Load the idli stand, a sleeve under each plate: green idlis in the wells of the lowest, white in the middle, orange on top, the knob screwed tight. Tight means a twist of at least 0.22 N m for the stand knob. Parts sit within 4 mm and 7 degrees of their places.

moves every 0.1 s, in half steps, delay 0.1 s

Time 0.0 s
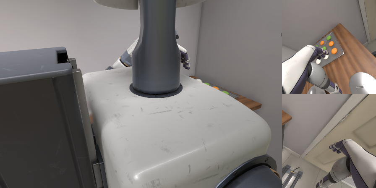C525 R632563372500600500591500541096t515488623i521606624m504606625r487607622l472604602e609537281 L539565452500600500409500459096t515512623i521394624m504394625r487393622l472396602e457573442

hold
R500496500 L500496500
R500488500e500488500 L500488500e500488500
R500476500e500476500 L500476500e500478500
R500466500e500466500 L500466500e500466500
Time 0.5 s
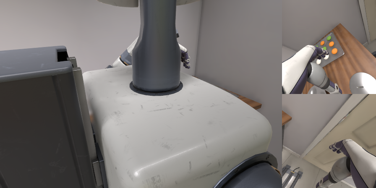C525 R633561372500600500591500541096t515488623i521606624m504606625r487607622l472604602e608535281 L539563452500600500409500459096t515512623i521394624m504394625r487393622l472396602e457570442

R500456500e500458500 L500456500e499454501
R500448500e499452501 L500450500e499448501
R500450500e499454501 L500452500e499452501
R500456500e500458500 L500456500e500456500
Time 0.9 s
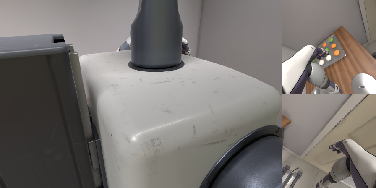C525 R633550372500600500591500541096t515488623i521606624m504606625r487607622l472604602e608525281 L539552452500600500409500459096t515512623i521394624m504394625r487393622l472396602e456560442

R500462500e500460500 L500460500e500460500
R500464500e500462500 L500462500e500462500
R500464500e500464500 L500464500e500464500
R500464500e500464500 L500464500e500464500
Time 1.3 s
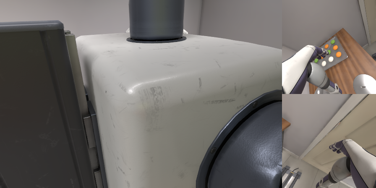C525 R632542372500600500591500541096t515488623i521606624m504606625r487607622l472604602e608517281 L539544452500600500409500459096t515512623i521394624m504394625r487393622l472396602e456551442

R500464500e500464500 L500464500e500466500
R500464500e500464500 L500464500e500466500
R500466500e500464500 L500466500e500466500
R500466500e500466500 L500468500e500466500
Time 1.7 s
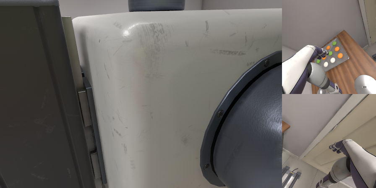C525 R632534372500600500591500541096t515488623i521606624m504606625r487607622l472604602e608509281 L539536452500600500409500459096t515512623i521394624m504394625r487393622l472396602e457543442

R500468500e500468500 L500468500e500468500
R500468500e500468500 L500468500e500468500
R500468500e500468500 L500466500e500468500
R500468500e500466500 L500466500e500468500
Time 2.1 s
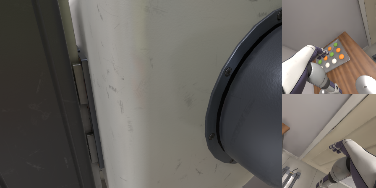C525 R632527372500600500591500541096t515488623i521606624m504606625r487607622l472604602e608502281 L539529452500600500409500459096t515512623i521394624m504394625r487393622l472396602e457536443

R500468500e500466500 L500468500e500468500
R500466500e500468500 L500468500e500468500
R500468500e500470500 L500468500e500468500
R500474500e501472499 L500474500e501476499
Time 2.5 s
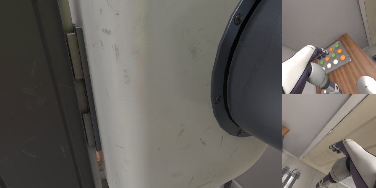C525 R632520372500600500591500541096t515488623i521606624m504606625r487607622l472604602e608495281 L539522452500600500409500459096t515512623i521394624m504394625r487393622l472396602e457529443

R500486500e503480497 L500486500e501488496
L500496500
hold
hold
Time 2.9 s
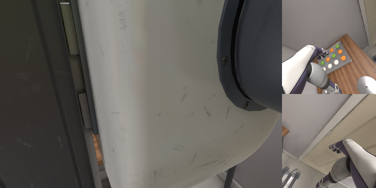C525 R632518372500600500591500541096t515488623i521606624m504606625r487607622l472604602e609492281 L539520452500600500409500459096t515512623i521394624m504394625r487393622l472396602e457528442

hold
hold
B500500502
R500500500 B502500506
B505500512
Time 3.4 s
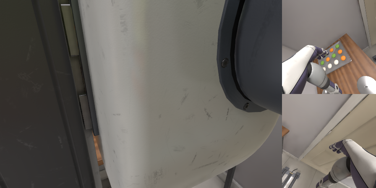C525 R632518372500600500591500541096t515488623i521606624m504606625r487607622l472604602e609492282 L539520452500600500409500459096t515512623i521394624m504394625r487393622l472396602e456528442

B507500520
B509500526
B512500532
B514499539
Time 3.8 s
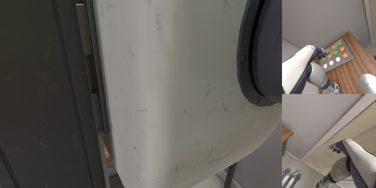C525 R631518383500600500588500547096t515488623i521606624m504606625r487607622l472604602e614492293 L532520457500600500412500453096t515512623i521394624m504394625r487393622l472396602e449528441

B517498545
B520498551
B522497556
B524496560
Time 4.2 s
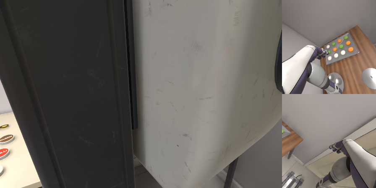C525 R625518405500600500580500559096t515488623i521606624m504606625r487607622l472604602e622492315 L517520464500600500420500441096t515512623i521394624m504394625r487393622l472396602e437528436

B527494564
B529492569
B530490573
B531487576
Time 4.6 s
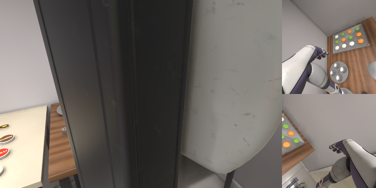C525 R614518434500600500567500574096t515488623i521606624m504606625r487607622l472604602e630492346 L496520470500600500433500426096t515512623i521394624m504394625r487393622l472396602e424528426

B533485578
B534482581
B532479581
B532477584
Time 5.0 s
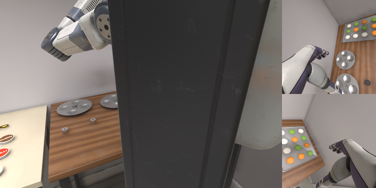C525 R597518463500600500547500588096t515488623i521606624m504606625r487607622l472604602e634492381 L474520469500600500453500412096t515512623i521394624m504394625r487393622l472396602e415528408

B531476583
B529474583
B527471584
B524470582
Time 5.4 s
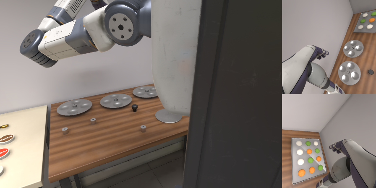C525 R574518484500600500523500597096t515488623i521606624m504606625r487607622l472604602e631492413 L454520459500600500477500403096t515512623i521394624m504394625r487393622l472396602e412528384

B522470580
B519470578
B516471574
B514472571
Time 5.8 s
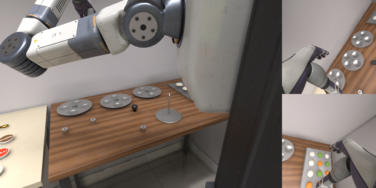C525 R551518494500600500499500600096t515488623i521606624m504606625r487607622l472604602e623492439 L440520441500600500502500400096t515512623i521394624m504394625r487393622l472396602e417528358

B511474568
B509475565
B506477560
B505479556
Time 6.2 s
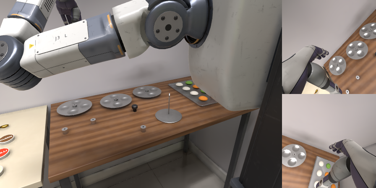C525 R529518495500600500478500598096t515488623i521606624m504606625r487607622l472604602e612492455 L432520420500600500522500402096t515512623i521394624m504394625r487393622l472396602e427528335

B504482550
B502484543
B501486537
B501489531
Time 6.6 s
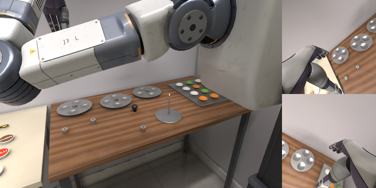C525 R514518492500600500464500593096t515488623i521606624m504606625r487607622l472604602e603492463 L429520403500600500536500407096t515512623i521394624m504394625r487393622l472396602e436528318

B501492525
B500494519
B500496513
hold
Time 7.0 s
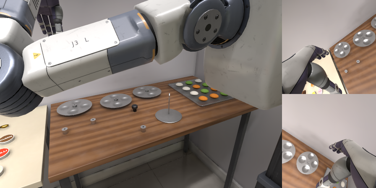C525 R507518488500600500458500591096t515488623i521606624m504606625r487607622l472604602e598492466 L428520394500600500542500409096t515512623i521394624m504394625r487393622l472396602e440528311

hold
hold
hold
hold
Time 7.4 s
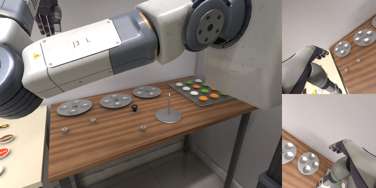C525 R506518488500600500457500590096t515488623i521606624m504606625r487607622l472604602e598492466 L428520393500600500543500410096t515512623i521394624m504394625r487393622l472396602e440528311

hold
Li498500500m500513500r500505501
Li496500500m500539491r500528499l501515506
Li495500500m501557468r501560478l505546502
Lm502547453r502560452l507564478
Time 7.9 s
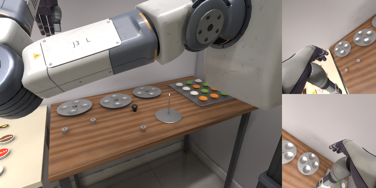C525 R506518488500600500457500590096t515488623i521606624m504606625r487607622l472604602e598492466 L428520393500600500543500410084t515512623i518394624m504432616r486424620l473413609e440528311

Li498500500m502524459r504536447l506548454
Ll503521458
Ll500500478
Ll501500495
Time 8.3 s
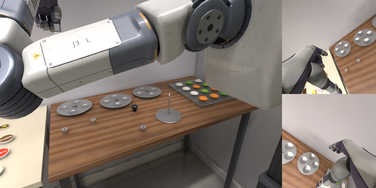C525 R506518488500600500457500590096t515488623i521606624m504606625r487607622l472604602e598492466 L428520393500600500543500410072t515512623i516395624m506456575r490460567l478462563e440528311

Lm500500499r500500499l501500498
Ri501500500r500495501 Ll501500498
Rm501500500r500472499l501485506
Ri502500500m502500500r501440477l505454502
Rr502441452l507436478 Ll500500499
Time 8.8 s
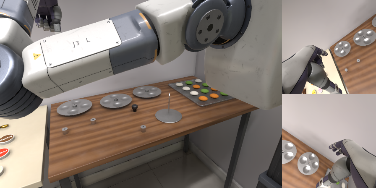C525 R506518488500600500457500590096t515488623i522605624m505606625r486575620l473587609e598492466 L428520393500600500543500410072t515512623i516395624m506456574r490460566l479461561e440528311

Rr504465447l506452454
Rr502491466l504479458
Rl501499476
Rl501500495
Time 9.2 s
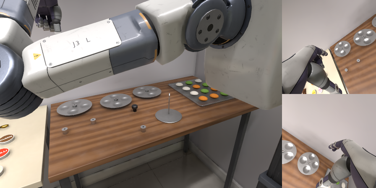C525 R506518488500600500457500590096t515488623i523606624m506606625r490540567l478538563e598492466 L428520393500600500543500410072t515512623i516395624m506456574r490460566l479461560e440528311

R508506500500504500500t500509501i501488501m500491500r500500499l501501497 L499510504t500491501i499509501
R530522504500512500500t500512501i501485501m500488500 L497536514501502496500t500488501i499511501
R554538508500520500500t500513501i500486500m500488500l500501498 L495562526503504491500t500487501i500513501
R574552510500528500500t500511500i500496500m500488500 L492584537504506490500t500488500i500513500
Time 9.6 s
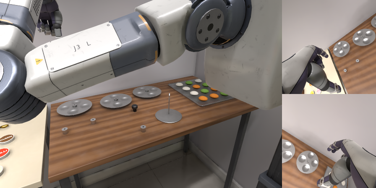C525 R513522489500600500465500594079t515499624i524591625m506595625r490540567l479539560e603494468 L427527396503600501541500409055t515501624i515406625m506456574r490460566l479461560e441533312

R582558510500534500500t500506500i500496500m500495500 L491596541504508487500t500487500i500513500
R585560510499536499500t500504500m500495500 L492604543505508486500t500487500i500512500
R579556508499536499500t500506500i500495500r500500499 L491602541505508486500t500488500i500513500
R576554508500538500500t500501500i500499500 L489602540505510486500t500489500i500505500
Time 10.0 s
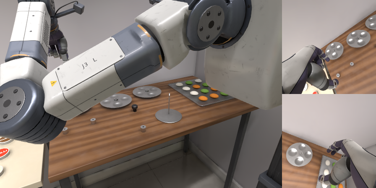C525 R530535490500600500490500600066t515506624i524587625m506588625r490540566l479539560e615500470 L426549405514599504536498407033t515486624i515421625m506456574r490460566l479461560e446546315

R574554508500538500500 L489602540505510486500t500498500i500505500
R571552508499538499500e538512501 L489602543507510484500t500498500i500503500
R569550509499536499500e540496500 L489600543507510484500t500501500i500502500
R569548509500536497500e538488498 L491602541507508484500t501486498i502513498m500500498r500499498l500500498
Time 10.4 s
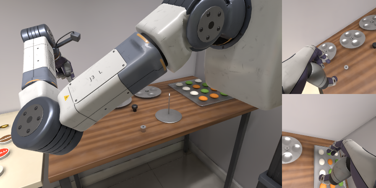C525 R546546492499600500518500598066t515506624i524587625m506588625r490540566l479539560e625503470 L424571414526596506528498404026t515482624i515426625m506456574r490460566l479461560e450555320

R567548506500538500500e534482497 L492602540505508486500t500498500i500502500m500501500r500499500l500500499
R567548506500538500500e531490497 L492604540505510486500t501485497i501514497m500500498r500500498l500500498
R565544508499536499500e527486495 L492598540505508486500t500504501i499494501m500500501r500500501l500500501
R565548508499536499500e527492495 L498604540504508487500t499504501
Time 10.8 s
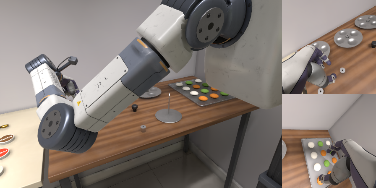C525 R561557493500600500545500589066t515506624i524587625m506588625r490540566l479539560e632500469 L423593423538592507521499402010t516471623i516436624m506457573r490460565l478461558e455563330

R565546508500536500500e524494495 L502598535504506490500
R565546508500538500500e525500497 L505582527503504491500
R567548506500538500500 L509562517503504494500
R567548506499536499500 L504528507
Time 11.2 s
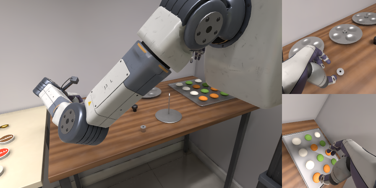C525 R575567494500600500568500573066t515506624i524587625m506588625r490540566l479539560e638501468 L425611429545589508517500401022t515479625i515427625m506456574r490459566l478461560e458567340

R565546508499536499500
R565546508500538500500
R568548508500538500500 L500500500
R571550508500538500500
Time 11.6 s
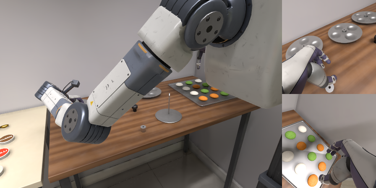C525 R589577496500600500586500552066t515506624i524587625m506588625r490540566l479539560e645507467 L425612429544589508517500401022t515479625i515427625m506456574r490459566l478461560e459567340

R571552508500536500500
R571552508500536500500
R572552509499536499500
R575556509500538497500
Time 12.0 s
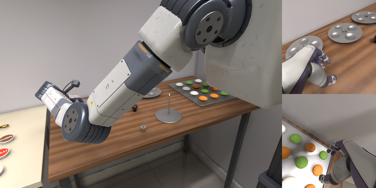C525 R605588497500600500596500527066t515506624i524587625m506588625r490540566l479539560e652512464 L425612429544589508517500401022t515479625i515427625m506456574r490459566l478461560e459567340

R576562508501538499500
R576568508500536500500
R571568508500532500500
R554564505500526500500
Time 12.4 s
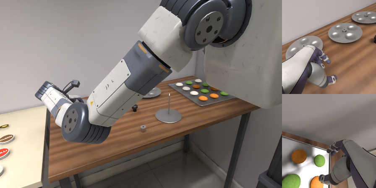C525 R621603498500600500600500500066t515506624i524587625m506588625r490540566l479539560e658518461 L425612429544589508517500401022t515479625i515427625m506456574r490459566l478461560e459567340

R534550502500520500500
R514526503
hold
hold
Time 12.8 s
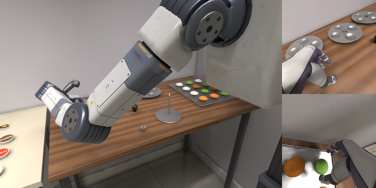C525 R626610499500600500600500491066t515506624i524587625m506588625r490540566l479539560e658521460 L425612429544589508517500401022t515479625i515427625m506456574r490459566l478461560e459567340

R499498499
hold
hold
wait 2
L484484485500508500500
